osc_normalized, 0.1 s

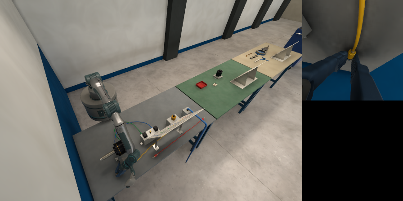R 728 -108 19, -3 -61 -79, 100 -5 0, 15. Base. Camera 1124 -63 1196, -59 36 -72, 51 86 2

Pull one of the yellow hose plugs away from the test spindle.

[0.006, -0.038, 0.017, 0.000, 0.000, 0.000, 1.00, 0.000, 0.000, 0.000]
